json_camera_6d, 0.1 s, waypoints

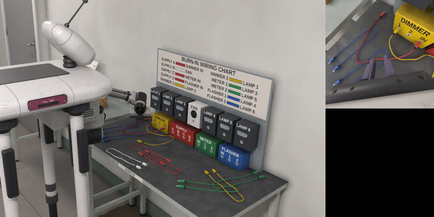R -134 74 2131, -7 55 83, 100 2 7, 24. Camera 922, 4 -93 -35
{"arm": {"position": [-0.134, 0.074, 2.131], "rotation": [-0.022, -0.835, 0.550, 0.998, 0.018, 0.067], "gripper": 0.024}}

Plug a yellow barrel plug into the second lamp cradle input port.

{"arm": {"position": [-0.127, 0.096, 2.073], "rotation": [-0.451, -0.795, 0.406, 0.809, -0.172, 0.563], "gripper": 0.024}}
